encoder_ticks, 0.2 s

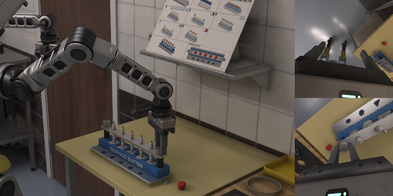R joints 16 129 -70 87 -39 55 172, 158 -662 112, 0 0 -100, 67 75 0, 29. L joints 118 5 -96 82 -62 91 -104, 401 -48 248, 0 0 -100, 0 -100 0, 110. Torso joints 434. Base. Camera -1106 -1205 757, 86 40 -32, 43 -90 0
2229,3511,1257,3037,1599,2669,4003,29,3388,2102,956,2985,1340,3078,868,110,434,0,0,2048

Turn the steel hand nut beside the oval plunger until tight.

2085,3548,1259,3041,1770,2613,4026,1,3387,2103,956,2984,1340,3078,867,110,434,0,0,2048
